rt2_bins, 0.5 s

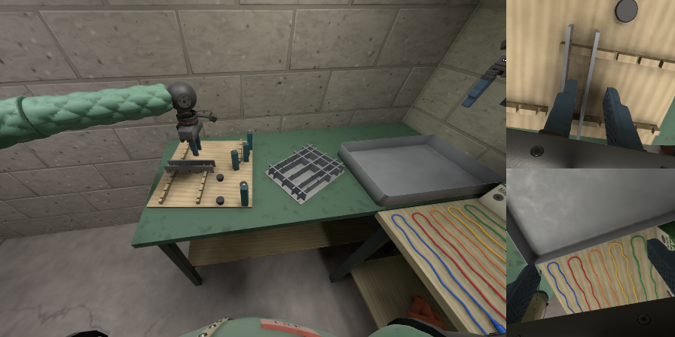R 624 -714 351, 0 0 -100, 0 -100 0, 110. L 690 200 145, 0 0 -100, -100 9 0, 28. Base. Head -2 43. Camera 143 -5 564, 72 -2 -69, -3 -100 0

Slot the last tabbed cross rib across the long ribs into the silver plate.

0 128 128 128 128 128 128 0 128 151 96 127 128 139 191 128 128 128 128 128
